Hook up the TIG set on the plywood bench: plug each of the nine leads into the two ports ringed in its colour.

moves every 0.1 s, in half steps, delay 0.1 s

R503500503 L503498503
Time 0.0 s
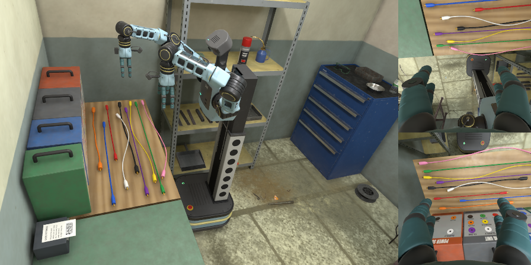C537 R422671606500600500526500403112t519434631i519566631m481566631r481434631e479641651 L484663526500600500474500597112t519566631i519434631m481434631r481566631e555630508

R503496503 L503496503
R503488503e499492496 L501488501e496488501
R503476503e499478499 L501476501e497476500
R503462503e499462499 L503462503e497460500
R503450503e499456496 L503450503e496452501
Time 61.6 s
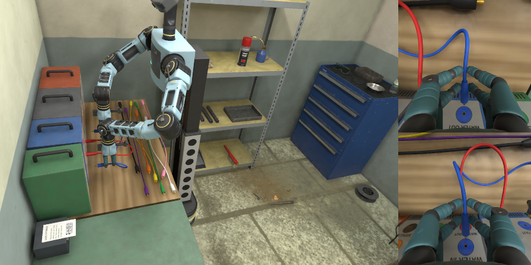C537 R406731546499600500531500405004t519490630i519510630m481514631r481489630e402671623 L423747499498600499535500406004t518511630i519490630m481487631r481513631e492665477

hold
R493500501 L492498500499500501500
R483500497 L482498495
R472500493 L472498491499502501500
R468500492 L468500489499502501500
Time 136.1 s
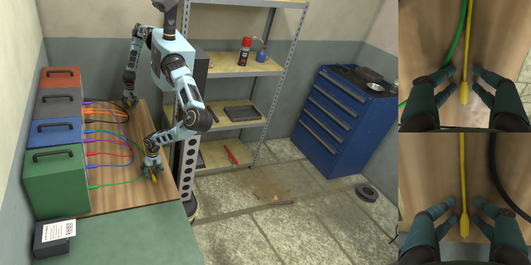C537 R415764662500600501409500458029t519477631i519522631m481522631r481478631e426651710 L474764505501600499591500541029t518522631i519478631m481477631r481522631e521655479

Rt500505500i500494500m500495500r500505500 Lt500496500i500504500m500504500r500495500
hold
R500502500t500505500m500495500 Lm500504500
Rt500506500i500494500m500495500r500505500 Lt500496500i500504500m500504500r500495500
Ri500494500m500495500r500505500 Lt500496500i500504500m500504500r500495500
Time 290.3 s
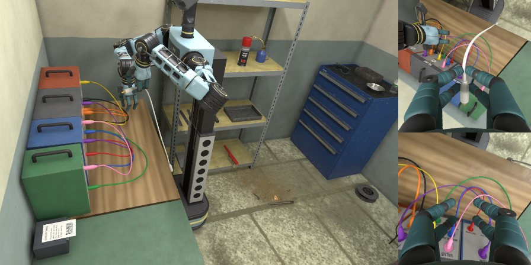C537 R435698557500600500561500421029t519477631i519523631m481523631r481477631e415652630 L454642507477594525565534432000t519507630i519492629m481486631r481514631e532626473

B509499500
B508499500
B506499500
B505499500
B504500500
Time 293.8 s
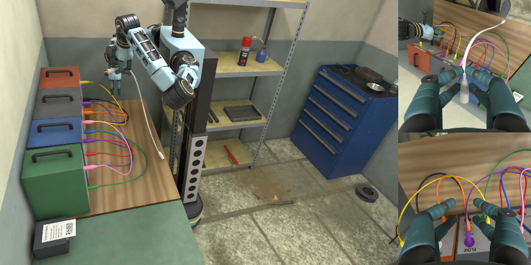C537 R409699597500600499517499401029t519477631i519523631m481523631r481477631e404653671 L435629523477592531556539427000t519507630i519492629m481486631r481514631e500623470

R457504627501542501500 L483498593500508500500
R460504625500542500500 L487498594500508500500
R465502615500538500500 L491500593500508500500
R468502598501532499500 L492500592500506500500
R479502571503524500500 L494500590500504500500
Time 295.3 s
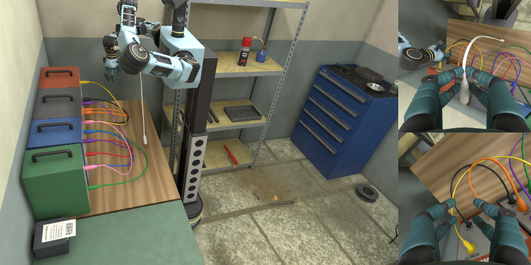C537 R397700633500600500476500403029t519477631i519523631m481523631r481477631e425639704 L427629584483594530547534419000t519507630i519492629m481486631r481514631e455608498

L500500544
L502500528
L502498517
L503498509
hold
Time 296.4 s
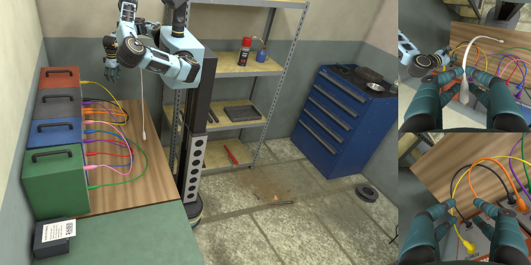C537 R397700633500600500476500403029t519477631i519523631m481523631r481477631e425639704 L426629593483594530546534418000t519507630i519492629m481486631r481514631e451605507

R504498496 L507498496
R504498496
hold
hold
hold
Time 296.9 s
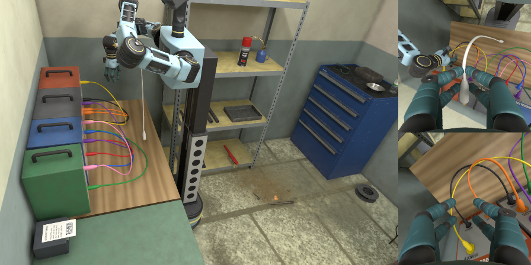C537 R397700632500600500476500403029t519477631i519523631m481523631r481477631e424640703 L427629593483594530546534418000t519507630i519492629m481486631r481514631e451605507

L506498492
L508498485
L512500472500502500500e514502476
L517500460
L522500441500502500500
L527498426500502500500
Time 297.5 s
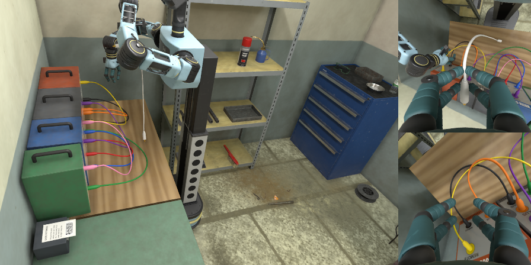C537 R397700632500600500476500403029t519477631i519523631m481523631r481477631e424640703 L428629589483594530545534418000t519507630i519492629m481486631r481514631e453606503

L532500411
L535500399500504500500
L538502391
L541504385499504499500e582536424
L541510383e593536430
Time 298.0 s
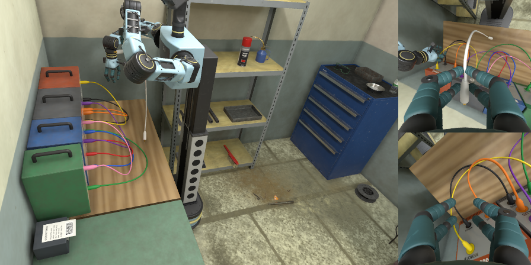C537 R397700632500600500476500403029t519477631i519523631m481523631r481477631e424640703 L434629569483594531543535417000t519507630i519492629m481486631r481514631e464612487

L540518384e601540436
L539528387496502498500e608544443
L538534388
L538542391496500498500
L538548394497498497500
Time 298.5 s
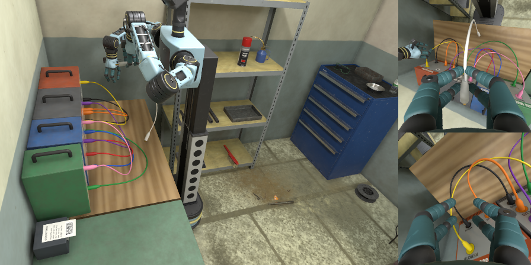C537 R397700632500600500476500403029t519477631i519523631m481523631r481477631e424639703 L442634544484594531542535416000t519507630i519492629m481486631r481514631e488622473

L535556397494498497500
L535560399494496497500
R510502493499504501500 L535564402
R519506482499508501500 L535566402494496497500
R537514463500516500500 L535570405494494497500
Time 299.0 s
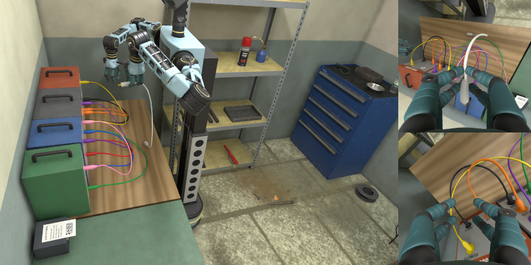C537 R398700631500600500476500403029t519477631i519523631m481523631r481477631e424640703 L450646520485595529544533416000t519507630i519492629m481486631r481514631e518627471

R553520442500522500500e465532462 L534572408494492497500e592486534
R569526422500530500500e454546445 L534576411493488496500e579488535
R580530409500534500500e449558427 L534578413490486495500
R587534405500536500500 L536580418489482494500
R588534404500536500500 L537584422489480494500
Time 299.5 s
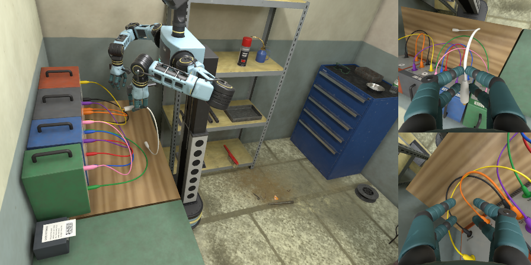C537 R409705618500600500458500409029t519477631i519523631m481523631r481477631e416648694 L457663500486596525550528418000t519507630i519492629m481486631r481514631e540624478

R588534404499538501500 L538586426489476494500
R588536404497538500500 L538588429488474492500
R587540405497536500500 L542590434488470490500
R584544405499534499500 L543590438486466488500
R581548405500532500500 L546586446488464487500
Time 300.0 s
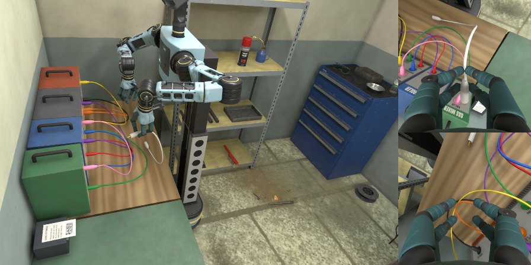C537 R429714596500600501434500424029t519477631i519523631m481523631r481477631e410665669 L465683482488598515566519427000t519507630i519492629m481486631r481514631e547620484

R578552405499532501500e528554386 L547582454488462487500
R577556407499530501500e538548394 L548574464488462487500e499498501
R575560408497528500500e546544400 L545564472488464487500e499502499
R574562409497528500500 L537552482490470490500
R570560411497528500500 L529540487492476491500
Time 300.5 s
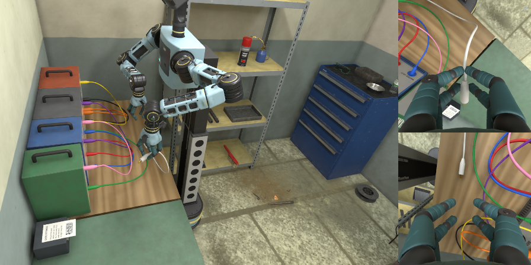C537 R446726574500600502418501442029t519477631i519523631m481523631r481477631e417678643 L475701471496600504585506448000t519507630i519492629m481486631r481514631e548618484

R565556417497524500500 L522528491495482494500
R558550427497522500500 L514518495496488496500
R543538446497516500500
R528524466497512500500
R513512485
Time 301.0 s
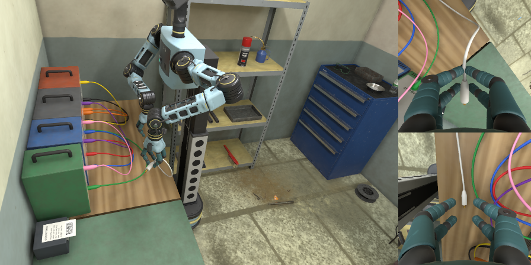C537 R460737555500600502409500458029t519477631i519523631m481523631r481477631e430684625 L480708468500600500591500459000t519507630i519492629m481486631r481514631e547618484

hold
hold
hold
hold
hold
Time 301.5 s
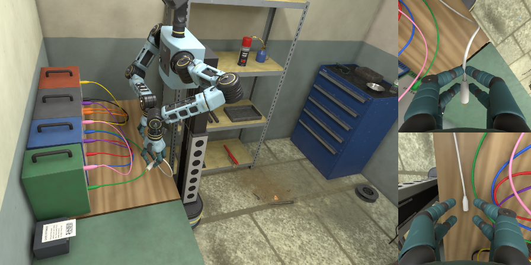C537 R462739553500600501408500461029t519477631i519523631m481523631r481477631e432684623 L480708469500600500591500459000t519507630i519492628m481486631r481514631e547618484

hold
R500500506 L501498504
R498502507 L498498507
hold
hold
hold
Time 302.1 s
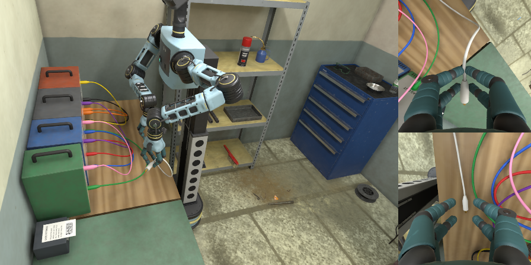C537 R462739554500600501408500461029t519477631i519523631m481523631r481477631e432684624 L479708469500600500591500459000t519507630i519492628m481486631r481514631e546618484

R501508504
R501522504500498500500
R501546504500496500500
R504568504500494500500e510506499
R504582504499492501500e516508496
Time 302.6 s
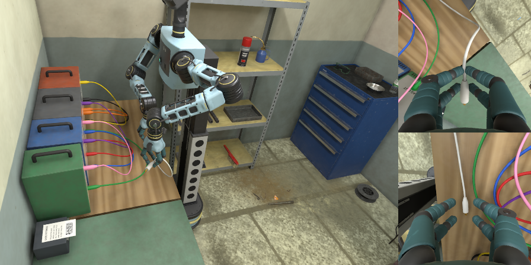C537 R462745554500600501409500459029t519477631i519523631m481523631r481477631e433685624 L479708469500600500591500459000t519507630i519492628m481486631r481514631e546618484

R504586504499492501500e519508496
R504574504
R501556504
R501538504
R500526503
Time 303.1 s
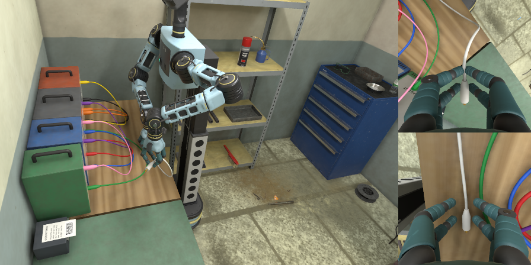C537 R462761554499600501410500456029t519477631i519523631m481523631r481477631e437687623 L480708469500600500591500460000t519507630i519492628m481486631r481514631e546618484

R500516503
hold
hold
hold
Rt500505500i500495500m500495500r500504500
hold
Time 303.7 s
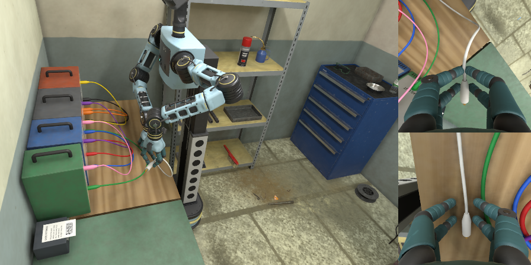C537 R462764554500600501410500455029t519477631i519523631m481522631r481477631e438687623 L480708469500600500591500459000t519507630i519492628m481486631r481514631e546618484

Rt500505500i500495500m500495500r500505500
Rt500505500i500495500m500495500r500504500
Rt500505500i500495500m500495500r500504500
Rt500505500i500495500m500495500r500504500
Rt500505500i500495500m500495500r500504500
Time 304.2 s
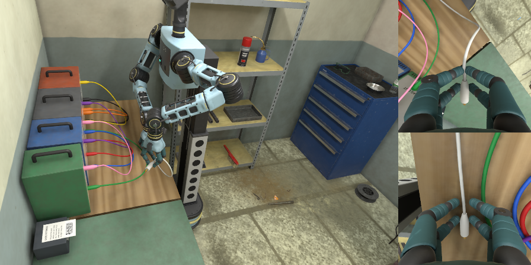C537 R462764554500600501410500455014t519484631i519515631m481515631r481483631e438687623 L480708469500600500591500459000t519507630i519492628m481486631r481514631e546618484

Rt500503500i500498500m500499500r500501500
Rt500510495i500485493m500483492r500517493
Rt500521488i500469481m500466480r500533481
Rt500526484i500463472m500459470r500541471
Rt500520489i500470480m500465478r500534479
R503494503t500515493i500478488m500474486r500526487
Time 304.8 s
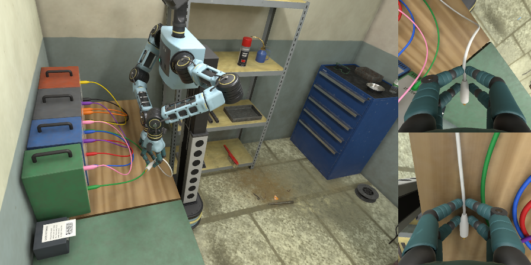C537 R462764554499600501410500456002t519490629i519508629m481512631r481486630e438687623 L479708469500600500591500459000t519507630i519492628m481486631r481514631e546618484

R501486501t500511495i500483491m500479490r500521490
R503472500
R503456497
R504452496
R504458496t500513494i500481490m500476488r500523489
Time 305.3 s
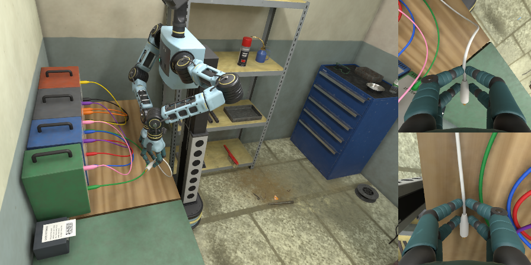C537 R462759554499600501410500456002t519490630i519509629m481513631r481486631e437687623 L479708469500600500591500459000t519507630i519492628m481486631r481514631e546618484

R504472499t500512495i500482491m500477489r500522490
Rt500511495i500483491m500478489r500521490
hold
R500498503
hold
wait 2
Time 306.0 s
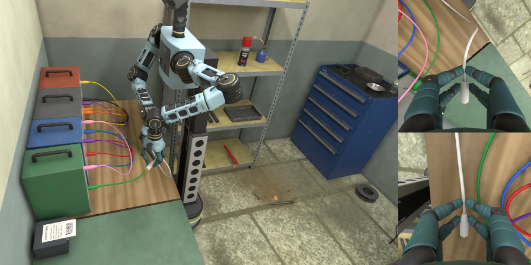C537 R463754553499600501410500456002t519490630i519509629m481513631r481486631e436686623 L479708469500600500591500459000t519507630i519492628m481486631r481514631e546618484

R497488506500498500500 L494498514500502500500
R493474510500494500500 L485498525500506500500
R484448518500488500500e467486512 L467498550500512500500
R476424527500482500500e453478517 L452498572499520501500
R466400534500476500500t500513494i500481490m500476488r500524489 L436498593499526501500
R460386540501472501500t500516493i500477487m500472485r500528486 L427498604500528503500
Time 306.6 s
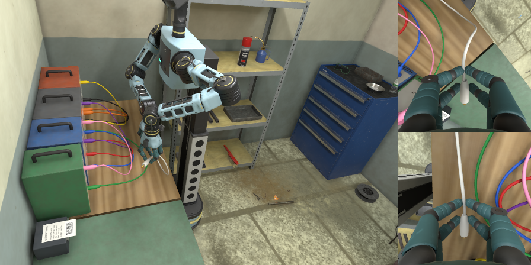C537 R460746555499600500413500450002t519490630i519509629m481513631r481486631e430684626 L474708476500600500589500454000t519507630i519492628m481486631r481514631e543620481

R457378542501470501500t500518490i500473483m500468481r500531482 L422500610500528503500
R455380545501468501500t500521488i500469479m500465477r500535478 L421500612500528503500
R444390555501462501500t500523486i500466476m500462473r500538474e429442533 L422502613499528501500
R433404566504456502500t500525484i500464472m500459469r500541470e412414544 L421502615500528503500
R419426578504450502500e413402568 L421502615500526503500
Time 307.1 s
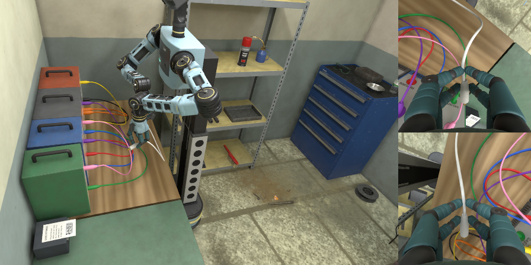C537 R450720565499600499428499431002t519490630i519508629m481512631r481486631e417676633 L457708500499600499576500435000t519507630i519492628m481486631r481514631e525632472

R409446587504448502500e432414591 L418500615500526503500
R405470594503446500500e455432613 L421500615499526501500e358560515
R402486597503444500500 L421500615499526501500e356550527
R402494597501442501500 L424500615500526503500e363546543
R400498595501442501500 L424500615500526503500e368538555
